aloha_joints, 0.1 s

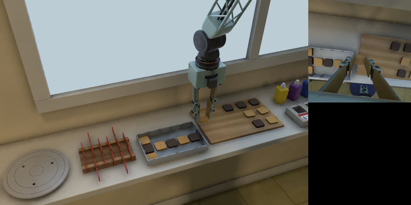R joints -13 39 113 -2 28 16, 713 149 82, 0 -2 -100, -3 -100 2, 41. Torso joints 107. Camera -145 655 873, 76 -26 -60, -33 -94 -1
[-0.223, 0.674, 1.980, -0.033, 0.493, 0.287, 0.23, 0.107]

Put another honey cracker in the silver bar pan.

[-0.286, 0.687, 1.955, -0.010, 0.504, 0.307, 0.22, 0.107]
